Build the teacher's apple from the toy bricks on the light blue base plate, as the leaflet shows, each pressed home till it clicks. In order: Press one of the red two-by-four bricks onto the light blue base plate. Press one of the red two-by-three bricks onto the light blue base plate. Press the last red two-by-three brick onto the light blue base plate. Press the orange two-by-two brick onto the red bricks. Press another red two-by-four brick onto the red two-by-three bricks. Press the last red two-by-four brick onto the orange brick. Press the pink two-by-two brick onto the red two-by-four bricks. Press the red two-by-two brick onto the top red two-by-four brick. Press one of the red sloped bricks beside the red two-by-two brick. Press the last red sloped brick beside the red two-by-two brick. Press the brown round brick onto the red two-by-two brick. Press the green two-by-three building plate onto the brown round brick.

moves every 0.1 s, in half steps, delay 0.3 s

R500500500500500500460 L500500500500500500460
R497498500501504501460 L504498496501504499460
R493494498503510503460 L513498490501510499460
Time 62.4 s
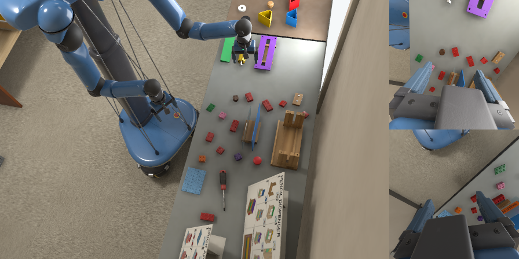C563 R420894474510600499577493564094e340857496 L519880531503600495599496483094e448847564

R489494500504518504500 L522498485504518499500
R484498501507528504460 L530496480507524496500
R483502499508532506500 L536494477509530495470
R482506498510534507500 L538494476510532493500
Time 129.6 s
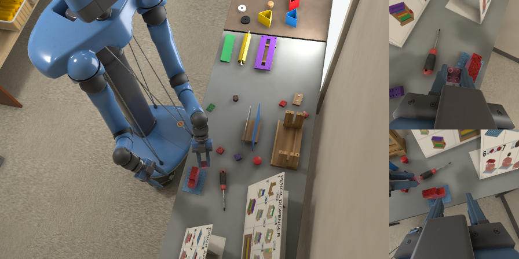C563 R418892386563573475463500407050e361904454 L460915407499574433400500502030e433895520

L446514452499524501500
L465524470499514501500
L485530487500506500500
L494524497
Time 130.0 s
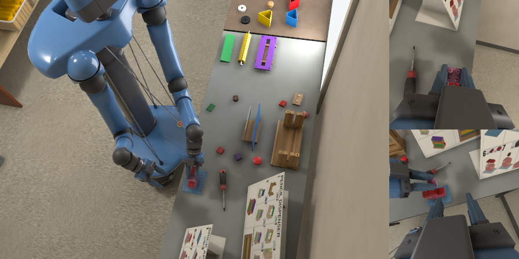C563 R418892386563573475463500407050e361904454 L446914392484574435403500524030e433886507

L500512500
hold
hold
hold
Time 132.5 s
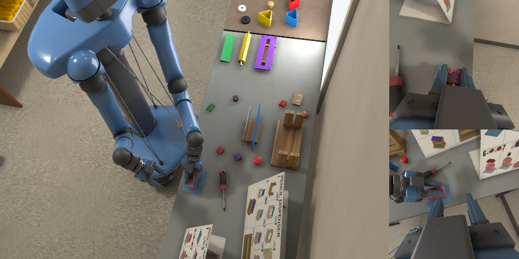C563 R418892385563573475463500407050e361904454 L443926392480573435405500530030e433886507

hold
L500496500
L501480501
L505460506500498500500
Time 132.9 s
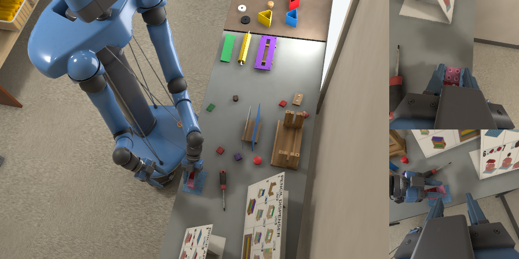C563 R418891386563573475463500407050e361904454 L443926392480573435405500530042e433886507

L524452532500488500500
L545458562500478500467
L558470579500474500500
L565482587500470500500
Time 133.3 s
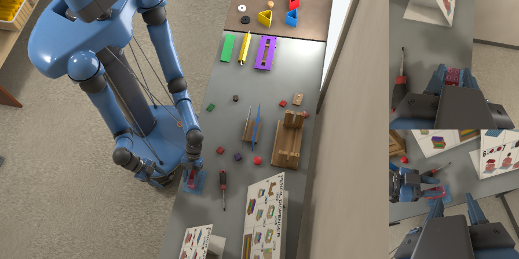C563 R418892386563573475463500407050e361904454 L444920393481573435404500528042e433886507

L568490590500468500500
L569492591500468500500
L569494591500468500500
L569496591500468500500
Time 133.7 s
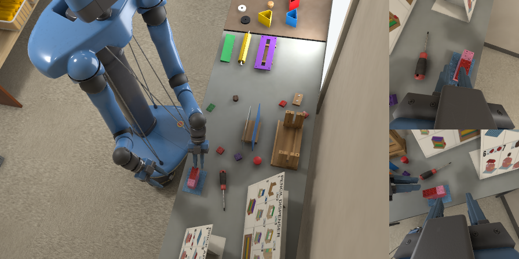C563 R418892386563573475463500407050e361904454 L457914411495573432400500507014e433894519

L569498591500468500500
L568498593500468500500
L568500593500468500500
L570500593500468500500
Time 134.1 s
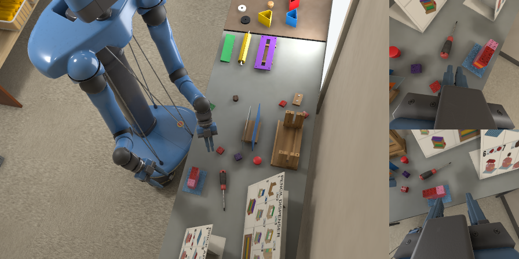C563 R418892386563573475463500407050e361904454 L472913430511573433401500483008e432901533

L569500594501468499500
L568498593503468500500
L569498594500468500500
L569500594500468500500
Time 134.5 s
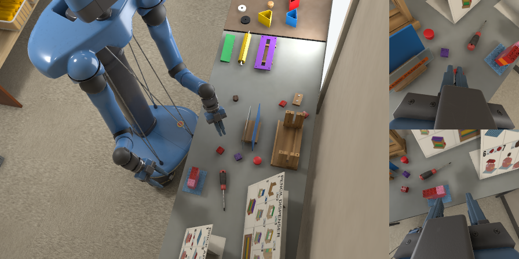C563 R418892386563573475463500407050e361904454 L487913451527573437408500460008e429904545

L568500595500468500500
L566500594500468500500
L566500594501468499500
L566500594501468499500
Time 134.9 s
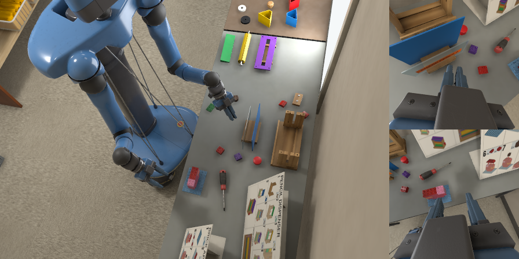C563 R418892386563573475463500407050e361904454 L502912472541573445420500440008e427906552

L566502594500468500500
L566504594500468500500
L566506597501468499500
L563508594501468499500
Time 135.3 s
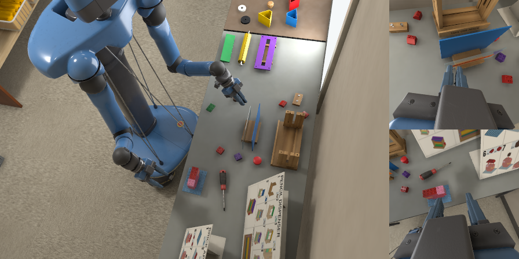C563 R418892386563573475463500407050e361904454 L517912492553573457437500423008e426906556

L558512585500470500500
L549518572500476500500
L534522550501482499500
L521522529501488499500
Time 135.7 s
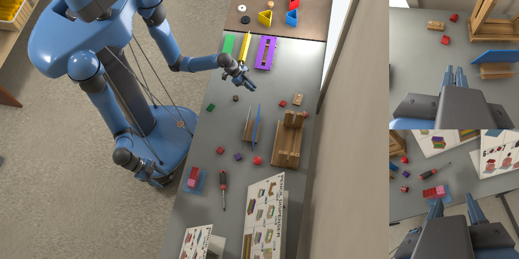C563 R418892386563573475463500407050e361904454 L531914513561573470457500410008e428906558

L509516513
hold
hold
hold
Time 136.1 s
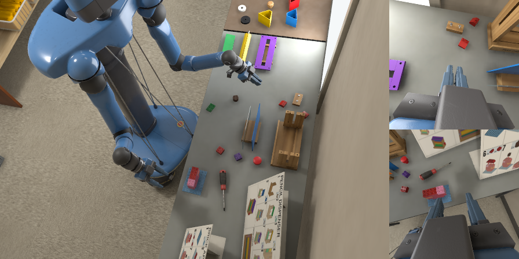C563 R418892386563573475463500407050e361904454 L537919523565573478468500405008e429906559

B501503497
B503512488
B506526476
B510539464
B513549455
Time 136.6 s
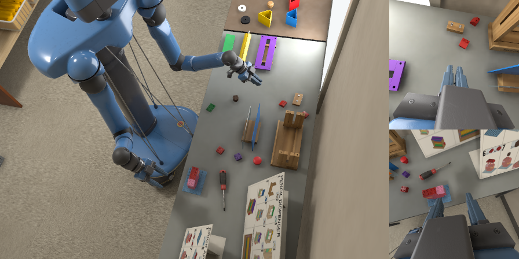C563 R418892386563573474462500407050e361904455 L538919522565573478467500406008e430906559

B514555449
B515558445
B515557445
B514553449
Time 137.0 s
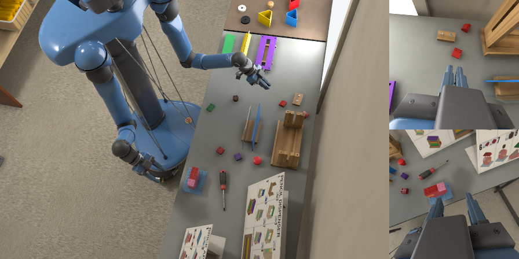C563 R415891393560573467452500412050e366904466 L550919514562573470456500410008e444906563

B512546456
B510537464
B506526475
B503512488
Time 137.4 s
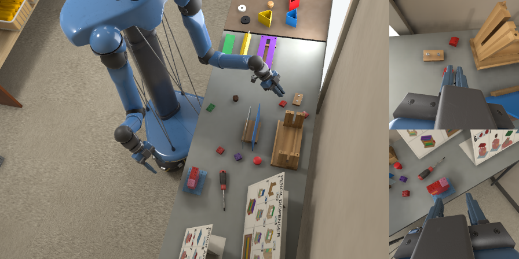C563 R412891403554573458438500421050e376904483 L566919501556573461442500418008e469906566

hold
hold
hold
hold
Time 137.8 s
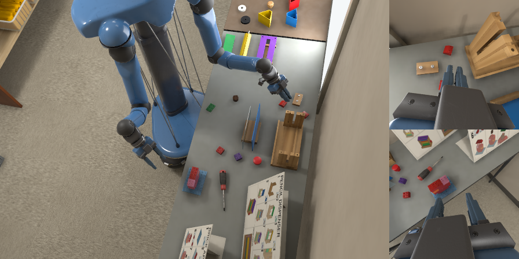C563 R413891407551573454433499425050e382904491 L572920495553573457437500422008e482906565

hold
hold
hold
hold
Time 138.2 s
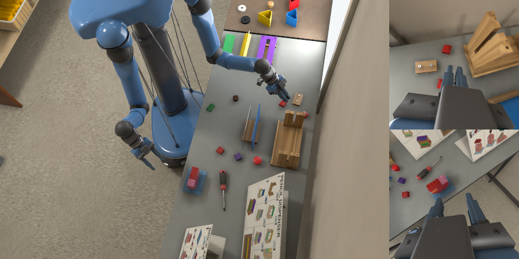C563 R411892406551573455434500425050e381904490 L570919494553573457437500422008e481906565

hold
R516508508
R533518520
R552530530
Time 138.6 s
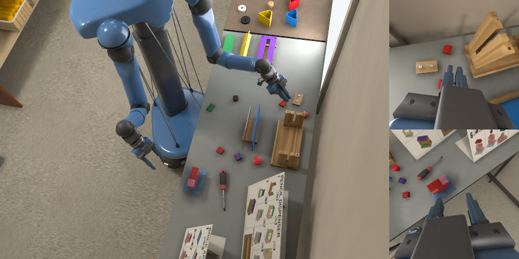C563 R411892406551573455434500425050e382904490 L570919494553573457437500422008e481906565

R568540538500498500500
R577546543
R579548544
R579548544
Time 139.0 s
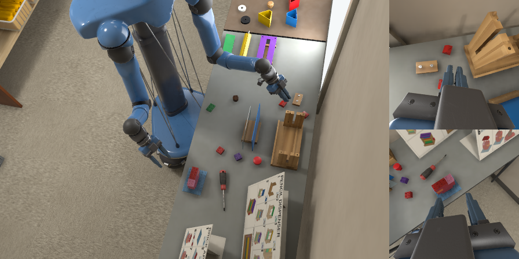C563 R420897411551573455434500425050e383905496 L571919494553573457437500422008e481906565

R579548544500498500500
R580548545
R580548545
R580548545501498498500
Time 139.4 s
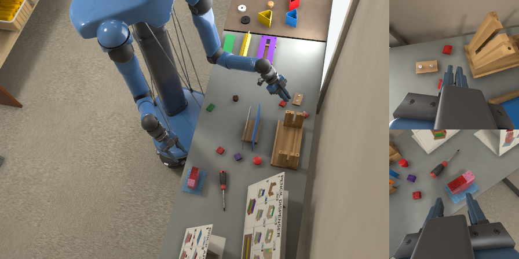C563 R438908421551573455434500425050e383907509 L570919494553573457437500422008e481906565

R579548544
R579548544500498500500
R579546544
R570542539
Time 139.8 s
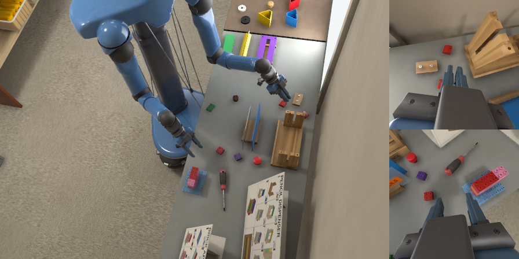C563 R455918430551573456435500424050e381907514 L570919494553573457437500422008e481906565

R559536534501498498500
R546526524
R532518517
R518510509
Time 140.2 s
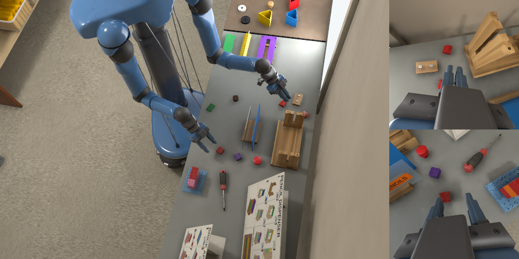C563 R472928439551574456436499424050e381907513 L570919494553573457437500422008e481906565

hold
hold
hold
R505508496500498500492
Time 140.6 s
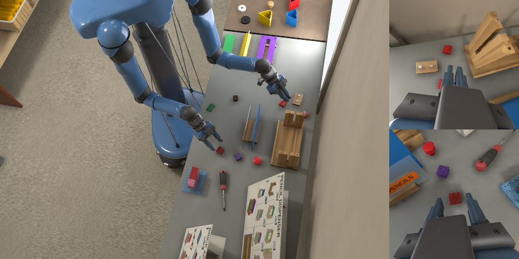C563 R478932443552573456436500423050e383907512 L570919494553573457437500422008e481906565

R512520490
R518530487
R518536487
R512536490
R506528494
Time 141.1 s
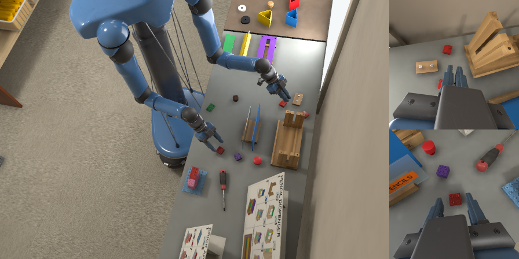C563 R479934442553573457437500423048e384907511 L570919494553573457437500422008e481906565

R502516496
hold
hold
R499498502500500500460
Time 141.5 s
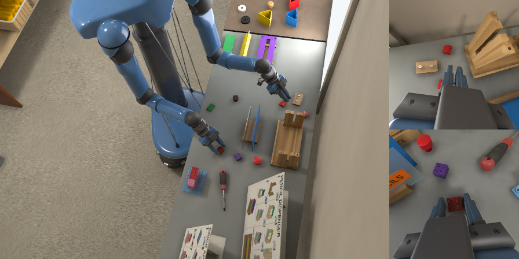C563 R482941439553573457437500423042e386907510 L571919494553573457437500422008e481906565

R499498502500500500460
R500500500500500500460
hold
hold
R500498500500500500468
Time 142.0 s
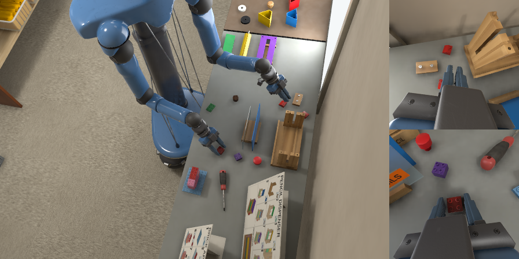C563 R482942439553573457437500423042e386907510 L570919494553573457437500422008e481906565

R500496500
R500480500
R496458498500498500500
R491438491500496500500
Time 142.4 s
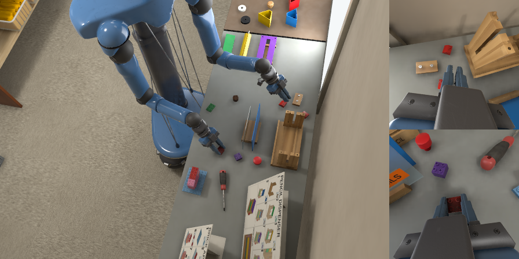C563 R482942439552573457437500423030e386907510 L570919494553573457437500422008e481906565

R482426479500494500500
R469428464502490501500
R456438450501486503500
R448452441499484502500
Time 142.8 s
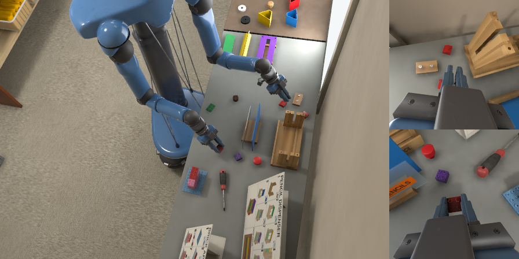C563 R480932438554573458438500421030e387907509 L570919494553573457437500422008e481906565

R442464433500482500500
R441470432500480500500
R441474432500480500500
R441480432500480500500
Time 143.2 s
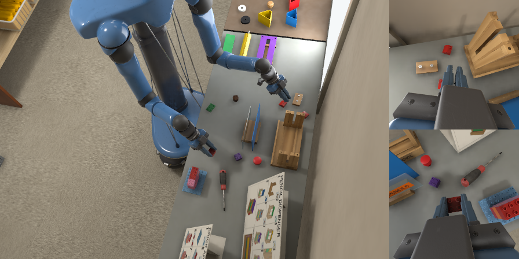C563 R470919426557574465447500415030e389906505 L570919494553573457437500422008e481906565

R441484432500482500500
R448492441500484500500
R455502452499486502500
R469512465499490502500
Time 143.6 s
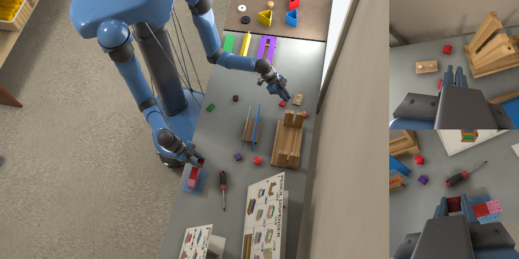C563 R457914411563574474461500408030e391905494 L570919494553573457437500422008e481906565

R482516479500494500500
R491514491
R496510498
hold
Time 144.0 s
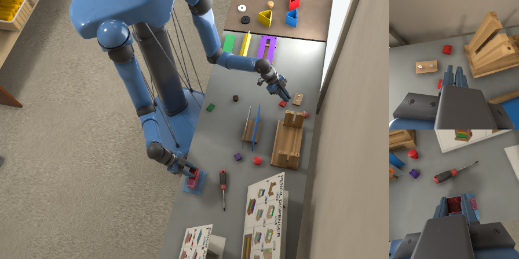C563 R449915402565574480471500404030e390902484 L570919494553573457437500422008e481906565

hold
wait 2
R502500501
hold
R501498503
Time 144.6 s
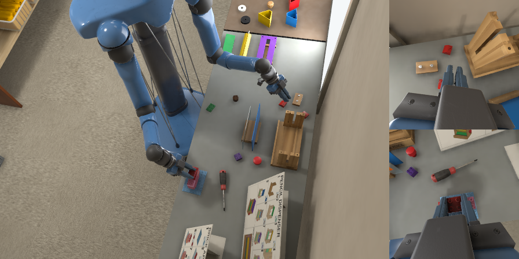C563 R448917401565574480471500404030e390902484 L570919494553573457437500422008e481906565

hold
hold
R500500500
R500502500
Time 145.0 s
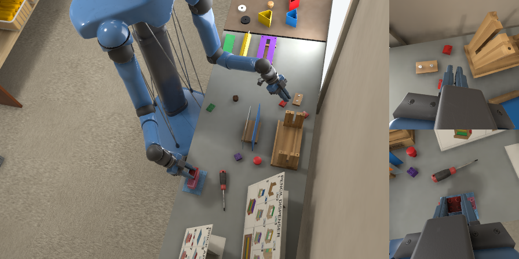C563 R448917401565574480471500404030e390902484 L570919494553573457437500422008e481906565

R501508498
R501514498
R500514500
R500512500
R500512500
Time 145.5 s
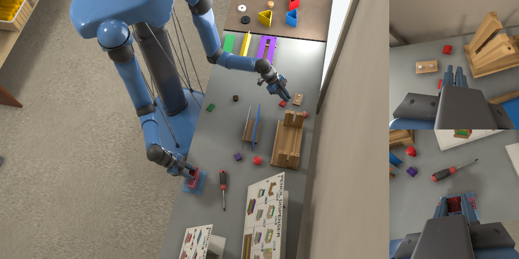C563 R448918401565574481471500404030e390902485 L570919494553573457437500422008e481906565

R500514500
R499518502
R499526502501500503500
R499530502503500504500
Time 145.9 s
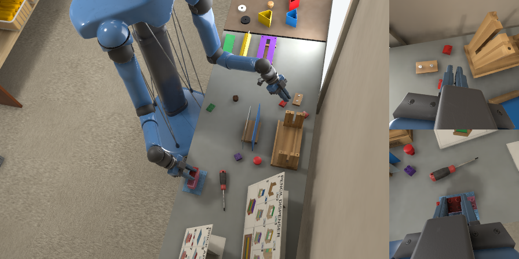C563 R448921401565574480471500404030e389902485 L570919494553573457437500422008e481906565

R499536502504500505500
R499538502
hold
hold
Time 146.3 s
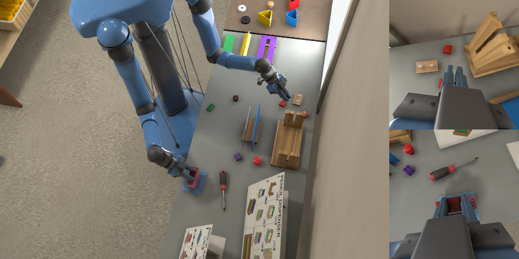C563 R448921401565573479471499404030e389902486 L570919495553573457437500422008e481906565

R499520502503500504500
R500504500499500502512
R500502500
R500500500
R500500500500500500500
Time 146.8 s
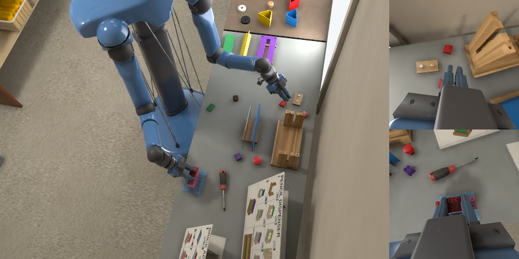C563 R448922401566572479471499404030e389903486 L570919495553573457437500422008e481906565

R500496500 L503500499
R500478500 L516508491
R497456496 L533518481
R485434481499508502500 L554530470498500499500
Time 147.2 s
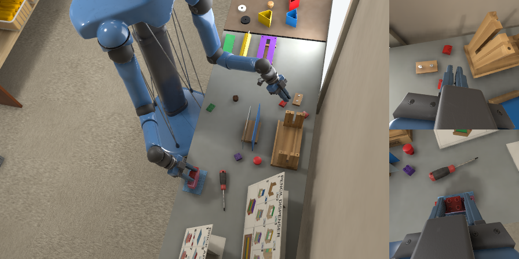C563 R448922401566573479471499404042e389903486 L570919494553573457437500422008e481906565

R472422463502518501508 L571538460499498497500
R459422445502524501500 L572538459499498497500
R450428435500528500500 L563534463
R450438435500530500500 L548526473
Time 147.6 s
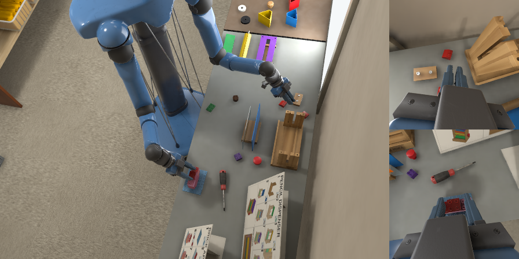C563 R447913399565573478469499405042e390902483 L578923490553573457437500422008e486905562

R456446443500526500500 L534516482499500497500
R464464456500520500500 L518508491
R475480471500514500500
R486492484500508500500
